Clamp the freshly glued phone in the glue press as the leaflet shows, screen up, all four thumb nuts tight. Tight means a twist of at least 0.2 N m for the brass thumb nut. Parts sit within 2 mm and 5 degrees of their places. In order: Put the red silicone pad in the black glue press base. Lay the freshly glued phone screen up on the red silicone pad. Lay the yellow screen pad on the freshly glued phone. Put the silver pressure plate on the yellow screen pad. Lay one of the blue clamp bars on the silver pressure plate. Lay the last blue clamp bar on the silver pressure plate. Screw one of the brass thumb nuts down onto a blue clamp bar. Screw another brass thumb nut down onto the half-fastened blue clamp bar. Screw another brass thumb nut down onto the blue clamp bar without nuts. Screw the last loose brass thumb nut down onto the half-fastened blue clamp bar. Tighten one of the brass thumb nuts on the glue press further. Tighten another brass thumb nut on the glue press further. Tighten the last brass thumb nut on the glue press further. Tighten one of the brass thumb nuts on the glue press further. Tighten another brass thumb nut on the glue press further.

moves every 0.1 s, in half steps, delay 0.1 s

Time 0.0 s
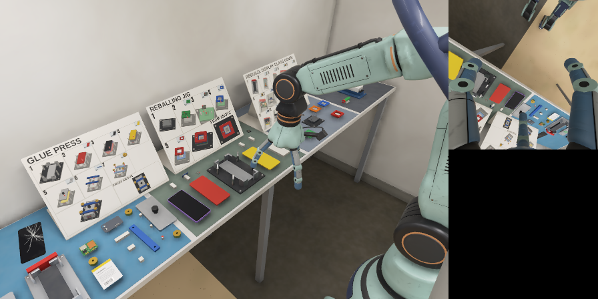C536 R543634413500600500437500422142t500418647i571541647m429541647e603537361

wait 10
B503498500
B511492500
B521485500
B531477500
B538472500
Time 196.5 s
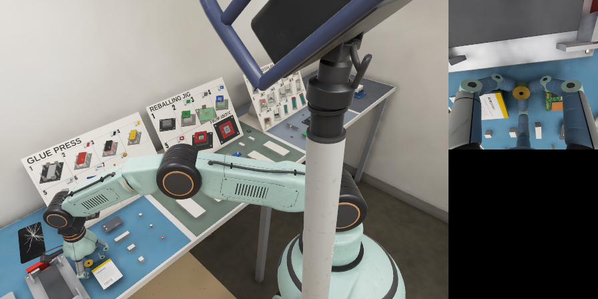C536 R396705383500600500488500599023t500477633i515509633m485509633e477611384

Rt500501499i498499498m503499498
Rt500500499i499500499m501500499
R498498499t500499500i501501500m499501500
R500498497t500497500i503502500m497502500
R502500494t500494501i505503500m495503500
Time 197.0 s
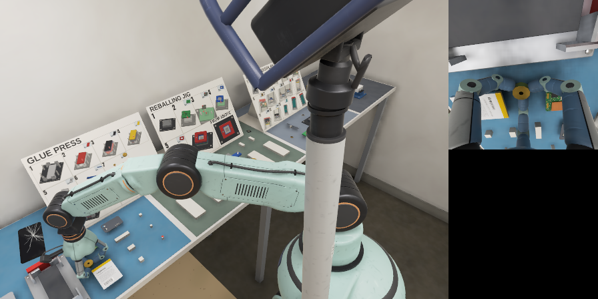C536 R396705383500600500488500599023t500477633i515509633m485509633e477611384

Rt500495500i507504500m492504500
Rt500500499m494503500
Rt500502499
Rt500500499i495497500m505497500
Rt500506500i495497499m505497499
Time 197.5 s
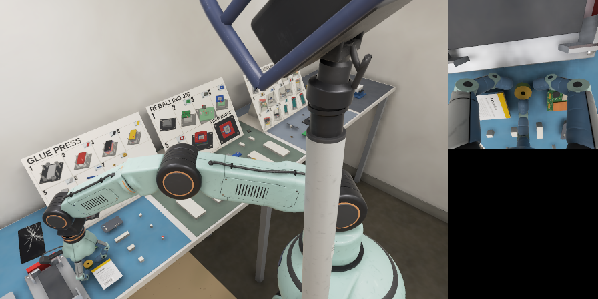C536 R397705382500600500488500599037t500473632i522513633m478513633e477611383

Ri495497499m505497499
Ri495497499m505497499
Rt500503500i496497500
Rt500503500i500499500m504498500
Rt500500499i498499498m502499498
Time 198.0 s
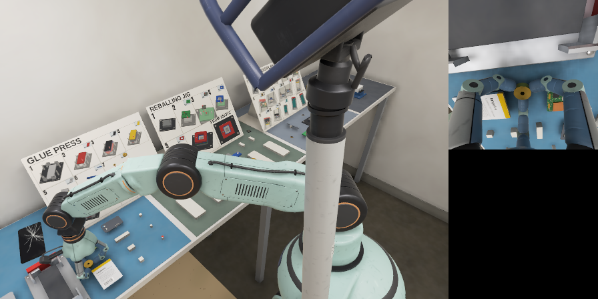C536 R396705382500600500488500599023t500479633i516510633m484509633e477611383

Rt500503497i495497496m505497496
Rt500504497i492495495m507496495
Rt500503498i494497497m505497497
hold
hold
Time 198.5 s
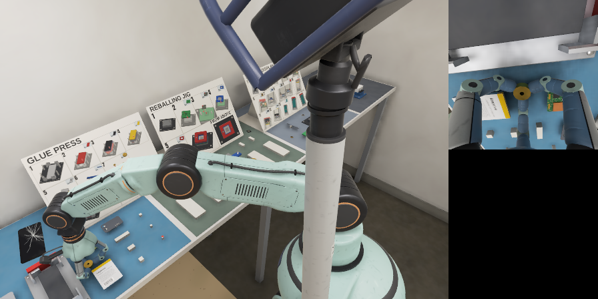C536 R396705382500600500488500599021t500479632i515509632m485508632e477611383

R500478500
R500452500
R502424501
R509408509500496500500
R530416531500482500500
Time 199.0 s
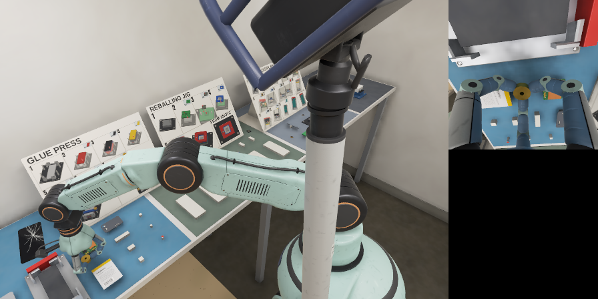C536 R397696382500600500488500599021t500479632i515509632m485508632e479605383

R556436556500466500500
R574464576500458497500t500504498i495496497m505497497
R582486585500454497500t500505498i494495496m506497496
R584500586501452498500t500505497i493495495m507496495
R586500587500450500500m507496496
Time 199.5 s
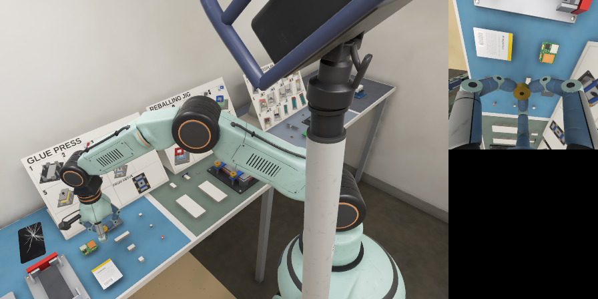C536 R412682398499600500458500591021t500479632i515509632m485508632e490582392

R586498587498450499500
R583498587501450498500
R584500589501450498500
R586500587501452498500
R584500586501452498500
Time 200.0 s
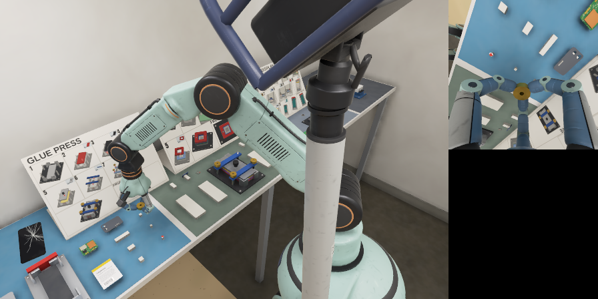C536 R435682422499600500421499562020t500479631i515508631m486508631e503569403

R584500586500450497500
R584498586500450497500
R584498586501450498500
R586500587500450500500
R586500587500450500500
